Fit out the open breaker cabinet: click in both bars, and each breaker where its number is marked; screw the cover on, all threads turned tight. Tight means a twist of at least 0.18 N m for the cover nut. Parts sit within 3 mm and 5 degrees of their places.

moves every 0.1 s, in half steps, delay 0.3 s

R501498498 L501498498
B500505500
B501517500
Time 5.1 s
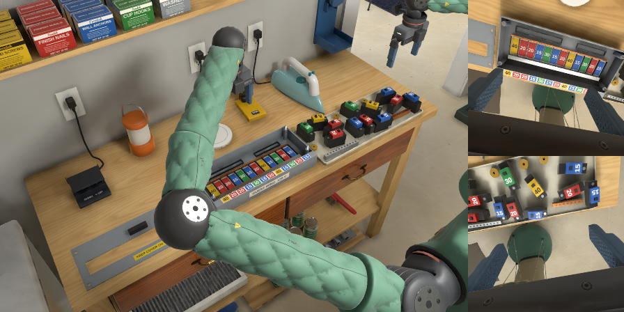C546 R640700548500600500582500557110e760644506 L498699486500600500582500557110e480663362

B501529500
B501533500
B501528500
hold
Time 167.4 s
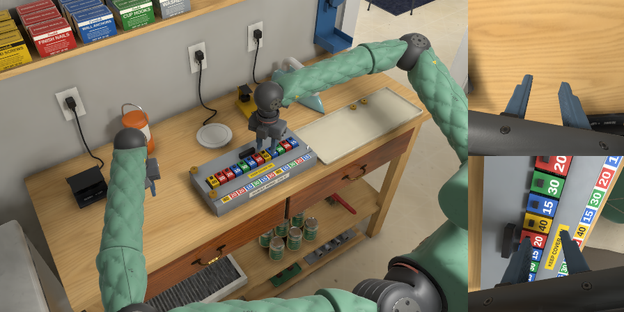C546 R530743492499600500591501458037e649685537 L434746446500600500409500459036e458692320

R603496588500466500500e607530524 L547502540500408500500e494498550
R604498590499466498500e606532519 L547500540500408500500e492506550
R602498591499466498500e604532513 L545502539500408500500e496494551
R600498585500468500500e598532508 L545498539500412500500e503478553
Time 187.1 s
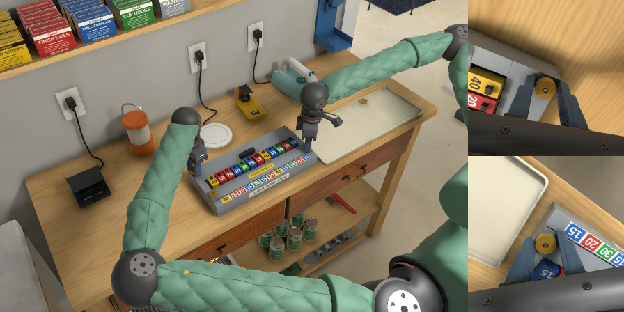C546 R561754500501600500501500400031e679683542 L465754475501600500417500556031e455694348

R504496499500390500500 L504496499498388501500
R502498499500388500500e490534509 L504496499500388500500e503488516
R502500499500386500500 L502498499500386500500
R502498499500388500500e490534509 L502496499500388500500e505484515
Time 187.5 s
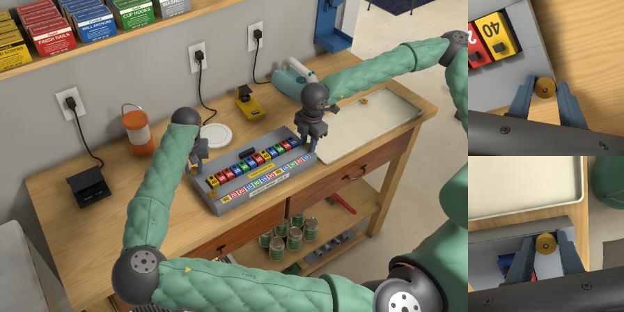C546 R561754500500600500573500432031e679689544 L465754475500600500402500478031e456691348

R504498499500388500500 L504496499500388500500
R504496499500388500500e492532507 L504494499500388500500e507482517
R504498499500388500500 L504498499498388501500
R502498499500386500500e487532506 L502496499498386501500
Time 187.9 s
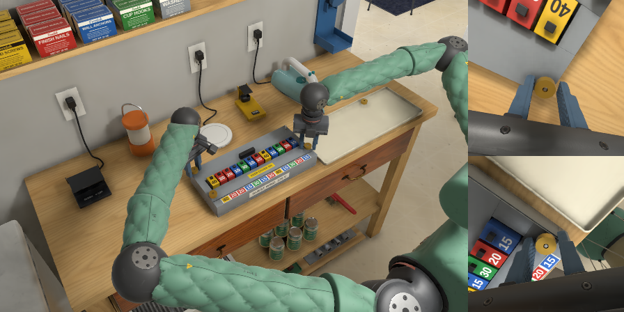C546 R561754500500600500600500509031e679695545 L465754475500600500451501413031e457687348

R502498499500388500500 L502496499500388500500
R502496499500390500500e489526505 L502496499501390502500e507482517
R504498499500388500500 L504496499500388500500
R502496499500390500500e491526505 L504496499500390500500e508480521
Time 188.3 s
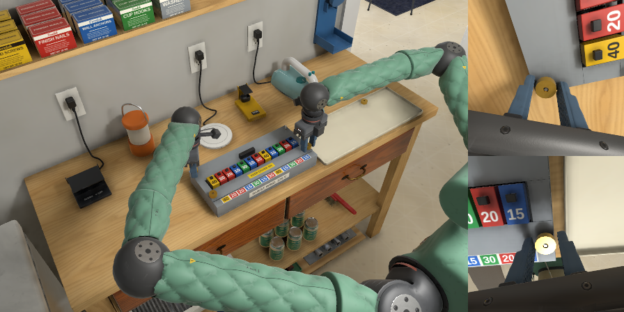C546 R561754500500600500561500579031e678700547 L465755475500600500531500405031e459684349

R502500499500408500484 L502496499500408500484
R502498499500450500500 L502496499500450500500
hold
hold
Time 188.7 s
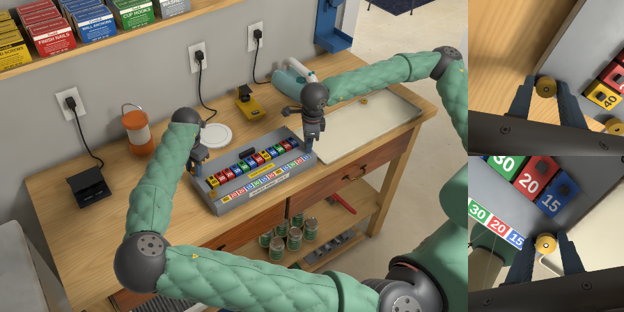C546 R561754500500600500489500599031e678705547 L465754475500600500588500453031e460679349

hold
hold
R502496499500546500500 L502498499500548500500
R502496499500592500500e497484497 L502498499500594500500e492520515
R502496499500610500500 L502498499500610500500
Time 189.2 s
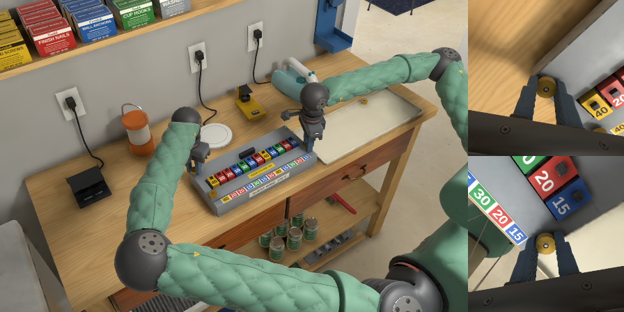C546 R561755500500600500482500598023e678705547 L465754475500600500591500459023e460679349

R502496499500612500500 L502498499500612500500
R502496499500614500500e496482495 L502498499500614500500e492524515
R502496499500610500500 L502498499501610502500
R502496499500612500500e496478495 L501498498501612502500
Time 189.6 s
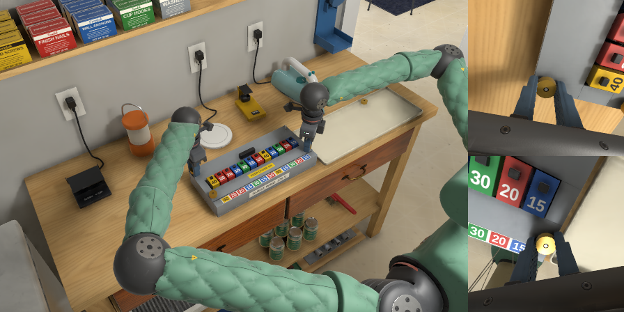C546 R561755500500600500554500584023e678701547 L465754475500600500539500408023e459683349

R502496499500612500500 L501498498500612500500
R504496499500614500500 L501498498500614500500e494520514
R504496499500614500500 L501498498500612500500
R504496499500614500500e494476493 L501498498500614500500e496518514
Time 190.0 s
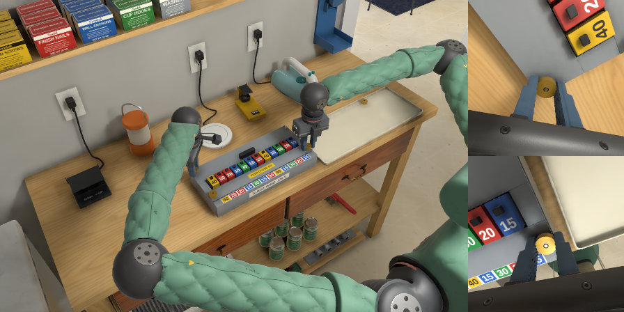C546 R561755500500600500598500519023e679696545 L465754475500600500459500409023e457687349

R504496499500612500500 L501498498500614500500
R504496499500610500500e493476492 L501498498500610500500e496518514
R504496499500614500500 L501498498500612500500
R504496499500612500500e493476492 L501498498500612500500e496518514
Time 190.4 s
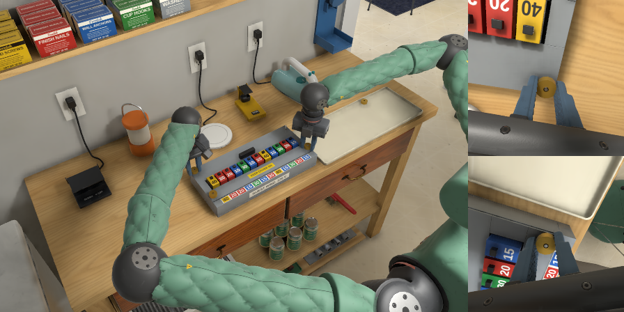C546 R560755500500600500580500440023e679690544 L465754475500600500405500468023e456690349

R504496499500612500500 L501498498500612500500
R504496499500610500500e493474490 L501498498500610500500e494518514
R504496499498612501500 L501498498500614500500
R504496499498612501500e493472490 L501498498500612500500e498516513
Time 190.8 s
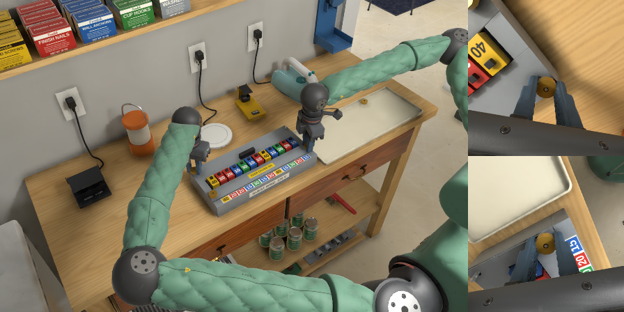C546 R560755500500600500510500401023e679684542 L465754475500600500412500548023e455694349

R504496499500612500500 L501498498500610500500
R504496499500614500500 L501498498500614500500e498512513
R504496499500612500500 L499498498500612500500
R504496499500610500500e489468484 L501498498500610500500
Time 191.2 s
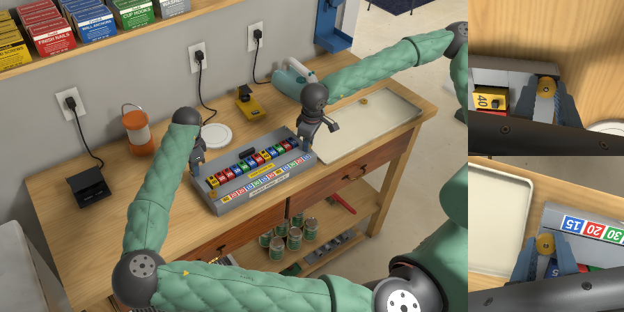C546 R560755501500600500433500425023e679676539 L465755475500600500476500597023e455697349

R503496497500612500500 L499498498500612500500
R503496497500612500500e487466483 L499498498500612500500e498514513
R503496497500612500500 L501498498500612500500
R503496497500610500510e485462479 L502498499500610500510e498512515
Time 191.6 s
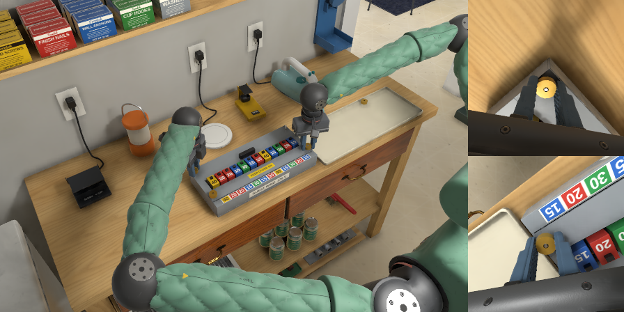C546 R561755501500600500400500498023e678668535 L465755475500600500555500583023e454699348

R503496497500580500508 L502498499500580500508
R502496499500536500500 L502498499500536500500
R502496499
hold
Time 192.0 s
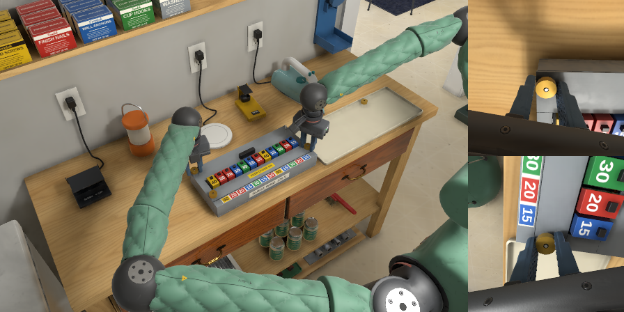C546 R561755500500600500425500566029e677659530 L465755475500600500597500525033e454701348

R504498499501466502500 L504496501500466500500
R504498499501422502500 L504496499500422500500e502494512
R504498499500396500500 L502496499500396500500
R502498499500388500500e493550525 L502496499500388500500e503490512
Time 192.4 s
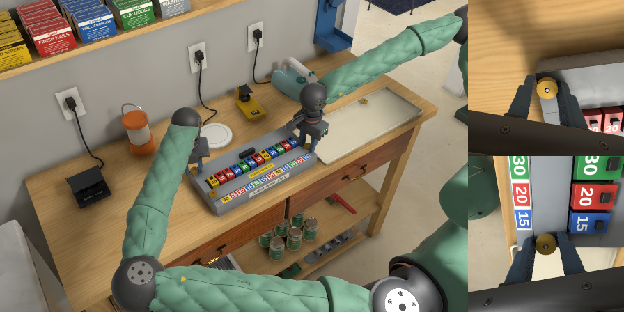C546 R560755500500600500422500562031e678660531 L465755475500600500596500530031e454701349

R502498499500390500500 L502496499500390500500
R502498499500388500500 L504496499500388500500
R504498499500386500500e494546521 L504496499500388500500e502490514
R504498499500390500500 L504496499500390500500
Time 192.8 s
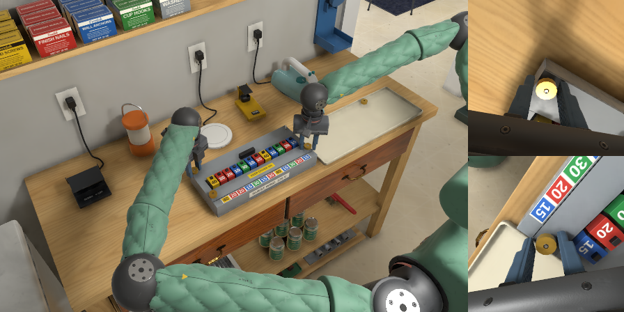C546 R561755500500600500401500488031e679669536 L465755475500600500546500589031e454699349

R504496499500388500500 L504494499500388500500e503486512
R502498499500390500500 L501496498500388500500
R502498499500390500500e492540515 L502496499501390502500
R502498499500390500500 L502498499500390500500
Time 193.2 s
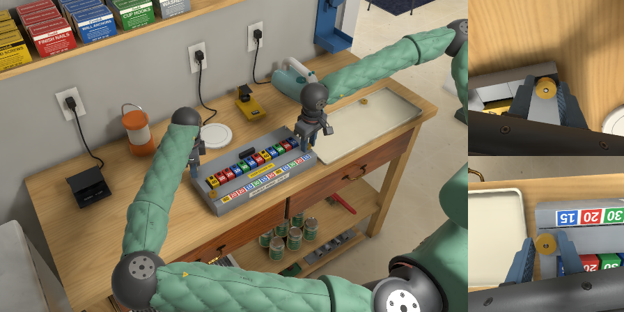C546 R561755500500600500443500418031e679678540 L465755475501600500465500594031e455696348

R504498499500388500500e494538514 L502496499500386500500e505488515
R502498499498388501500 L502496499500388500500
R504498499500388500500e493536512 L504496499500390500500e505486515
R502498499500390500500 L504498499500390500500
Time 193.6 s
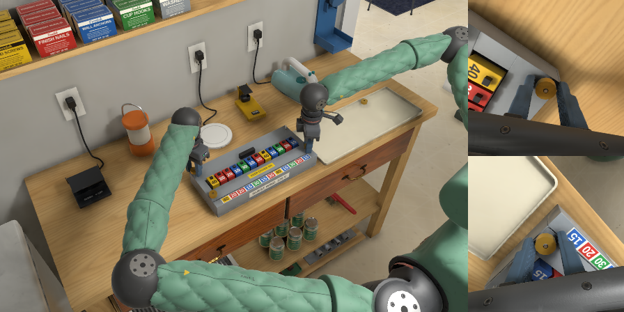C546 R561755500500600500521500402031e679685542 L465755475500600500407500538031e455694348

R502496499500390500500e493534511 L504496499500388500500
R502498499500390500500 L502496499500390500500
R504498499500386500500e492534509 L502496499498388501500e506484519
R504498499500386500500 L504496499498386501500
